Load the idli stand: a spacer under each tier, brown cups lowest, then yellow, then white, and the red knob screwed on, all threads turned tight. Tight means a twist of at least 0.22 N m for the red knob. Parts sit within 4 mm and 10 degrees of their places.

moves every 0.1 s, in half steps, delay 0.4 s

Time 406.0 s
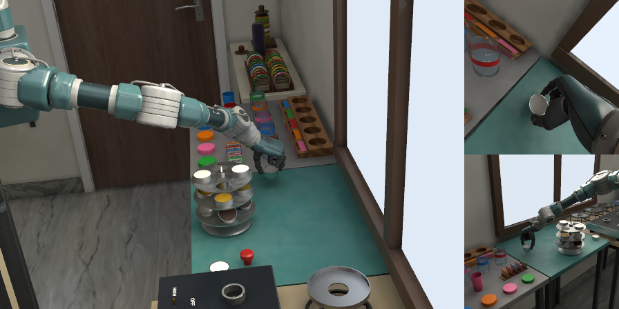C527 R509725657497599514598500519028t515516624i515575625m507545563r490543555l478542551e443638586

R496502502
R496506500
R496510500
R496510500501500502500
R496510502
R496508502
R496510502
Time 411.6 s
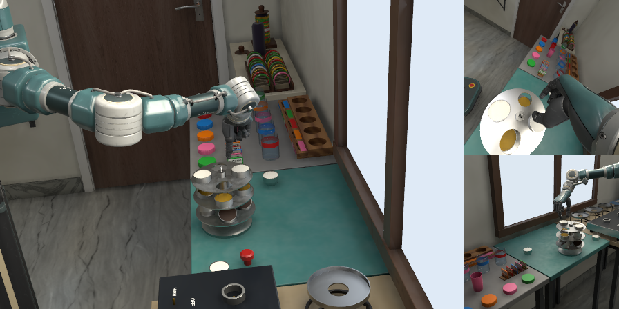C527 R479683611484599500496500600020t515523624i516571625m507543575r490540566l478539560e429623539

R496500500500498500500
hold
hold
hold
R496510502498500501500
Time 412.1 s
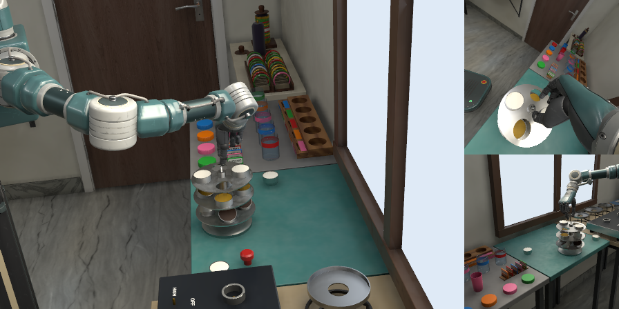C527 R476685606483599498487500599019t515523624i516571625m507543575r490540566l478539560e427623535

R496520502
R496528502
R496526502
R496526500
R496522500
R496520500
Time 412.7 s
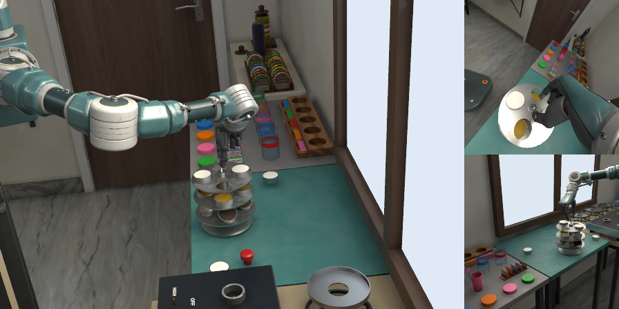C527 R476687606483598497486500599019t515523624i516571625m507543575r490540566l478539560e427624536

R494516501
R496514500
R496510502
R496506502
hold
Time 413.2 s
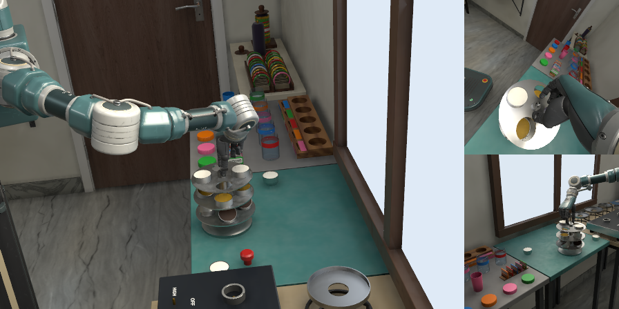C527 R476693606483598497486500599019t515523624i516571625m507543575r490540566l478539560e427627537

hold
Rt500505500i500495500
hold
hold
Rt500504500i500495500
Rt500504500i500495500
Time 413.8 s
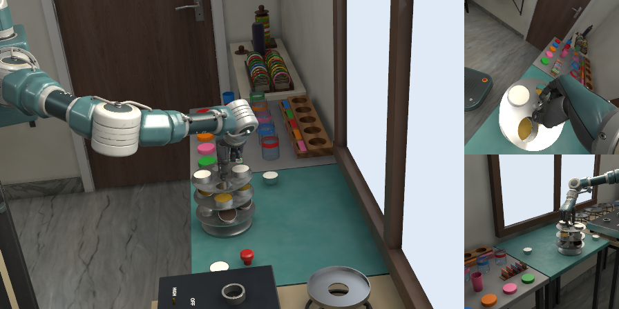C527 R475696606483598497486500599019t515523624i516571625m507543575r490540566l478539560e427628537

Ri500495500
Rt500499500
Rt500506498i501494498m500500499l500500499
Rt501513496i502488496m500500497r500500497l500500497
Rt501519494i502484494l501500497
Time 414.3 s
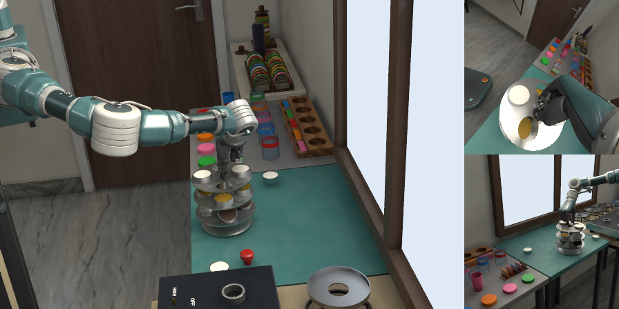C527 R475696606483598497486500599010t515529624i516564626m507543575r490540566l478539560e427628537

Rt501517495m500500497r500500497
Rm500500497r500500497l501501498
Rt501511497i502489497m500500497l501501498
Rt501507498i501494498m500500497r500500497l500500498
Rm500500497r500500497l500500498
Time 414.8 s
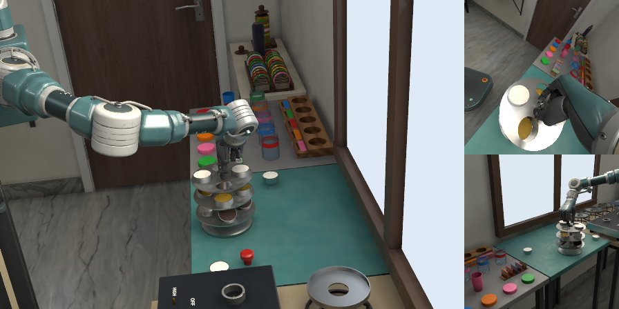C527 R475696606483598497486500599007t515530624i516562625m507544572r490540564l478539557e427628537

Ri501493498m500500497l500500498
Rm500500497r500501498l500501498
hold
Rm500501498l500501499
Rr499501499
